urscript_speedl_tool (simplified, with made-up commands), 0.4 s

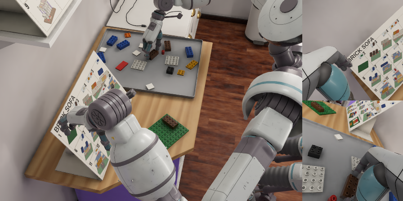R 12 1151 1349, 0 100 -1, -60 0 -80, 40, tips 21 16 153, 21 98 154, 9 54 93. L -189 880 630, 0 100 0, 87 0 -49, 119, tips 21 14 152, 30 -130 154, 6 -130 154. Base. Camera 1183, 0 75 66, 100 -1 0

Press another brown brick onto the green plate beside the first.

right: speedl(in_tool([0.000, 0.000, -0.009, 0.00, 0.00, 0.00]), a=5)
right: rq_move(207)
right: set_thumb([0.000, 0.020, 0.000])
right: set_index([0.002, -0.021, -0.002])
right: set_middle([0.000, -0.003, -0.010])
left: speedl(in_tool([0.000, 0.000, 0.000, 0.00, 0.00, 0.00]), a=5)
left: rq_move(0)
left: set_thumb([0.000, 0.000, 0.000])
left: set_index([0.000, 0.000, 0.000])
left: set_middle([0.000, 0.000, 0.000])
set_base([0.000, 0.000, 0.000])
